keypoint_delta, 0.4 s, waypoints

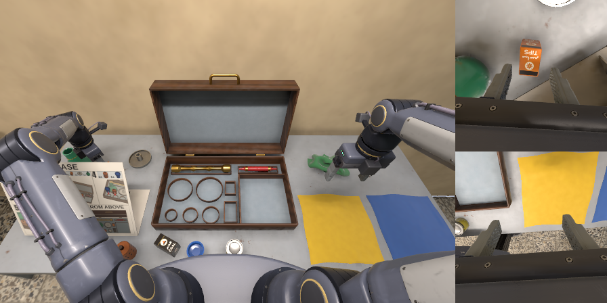R 334 497 304, 0 100 0, 100 0 0, 87. L -530 700 497, 0 100 1, 75 0 -66, 53. Base. Head 0 52. Camera 800, 0 78 62, 100 0 0

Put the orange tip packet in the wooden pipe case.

R500500500 L500550504495501500503501496 B500500500
